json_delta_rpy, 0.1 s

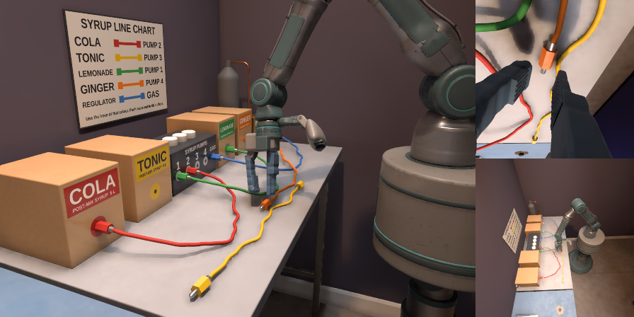R 325 340 54, -24 24 -94, -94 -31 16, 31. Base. Camera -217 977 382, 69 -67 -28, -70 -72 0

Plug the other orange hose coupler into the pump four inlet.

{"arm": {"position": {"x": -1.6, "y": 10.5, "z": -4.0}, "rotation": {"roll": 0.1, "pitch": 0.2, "yaw": -0.9}}}
